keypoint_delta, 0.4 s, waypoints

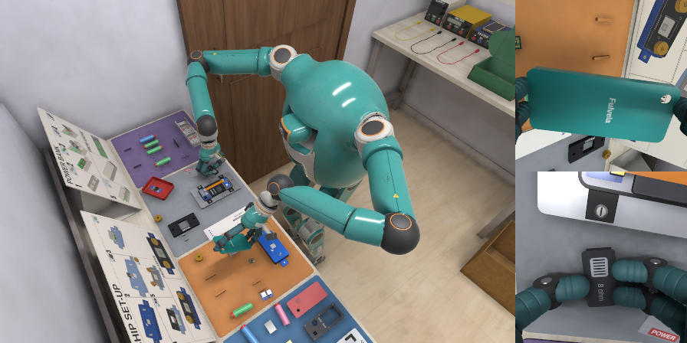R -182 1005 823, -3 100 -2, -68 -3 -73, 16, tips 0 -17 128, 12 16 130, -12 16 130. L -68 879 442, -54 79 -29, -63 -61 -49, 120, tips 0 70 145, 12 -66 147, -12 -68 147. Base. Camera 1008, 0 78 63, 100 0 0

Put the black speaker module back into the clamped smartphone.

R509474490496499497503500504t500502500i500497499m500498500 L499499499511511509492491496t500487503i500510502m500509502 B500500500
